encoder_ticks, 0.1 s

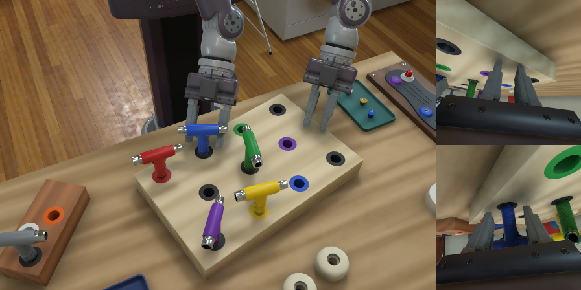R joints -23 28 35 84 -87 36 131, 570 -114 72, 60 -38 -70, 53 85 -1, 50. L joints 3 26 43 72 70 28 -107, 593 118 63, 46 -42 -78, 68 74 0, 24. Torso joints 697. Camera 1090 -256 690, -61 20 -76, 32 95 -1
1786,2370,2447,3006,1063,2455,3536,50,2082,2348,2533,2863,2849,2365,834,24,697

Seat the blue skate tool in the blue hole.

1789,2372,2449,3003,1058,2452,3537,50,2081,2352,2535,2860,2850,2362,832,24,697
